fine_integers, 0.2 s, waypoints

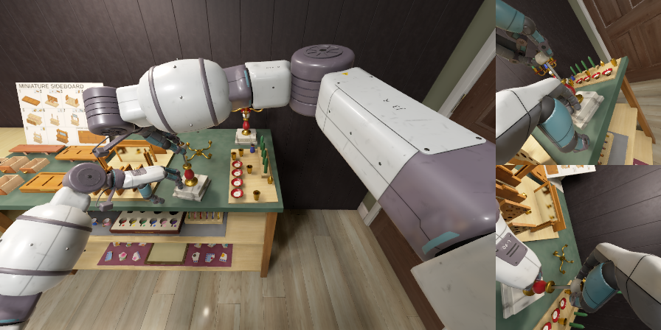R 795 -40 215, 1 -60 -80, 100 -2 3, 17, tips 22 32 153, 23 83 155, 9 56 78. L 769 41 44, 11 -31 -94, -30 90 -33, 61, tips 22 -17 153, 30 -99 155, 6 -99 154. Base. Head -24 40. Camera 218 -35 566, 70 -32 -64, -41 -91 0
79507,-3968,21498,18686,18210,-5970,1671,2215,3209,15314,2275,8284,15482,857,5556,7825,76897,4056,4411,-4911,30017,-5074,6091,2154,-1730,15316,2969,-9850,15487,572,-9873,15420,0,0,0,-4220,6901

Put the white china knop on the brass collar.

79596,-4010,18499,18676,18212,-5989,173,2347,4304,15098,2396,7209,15244,858,5558,7816,76911,4084,3999,-4932,30100,-4941,5996,2153,-1669,15319,2965,-9871,15488,614,-9682,15514,-4,2,0,-4216,6902
